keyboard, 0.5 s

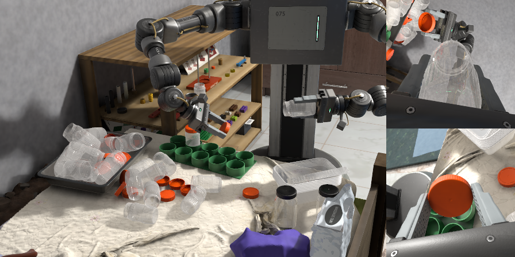R 67 724 1474, 81 58 4, -12 24 -96, 54. L 314 655 1470, -100 0 -6, 2 -96 -29, 53. Base. Camera 923, -2 44 90, 100 5 0

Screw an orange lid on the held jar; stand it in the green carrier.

R> d43 r35 s7 k13 q7 l15 x10 L> x9
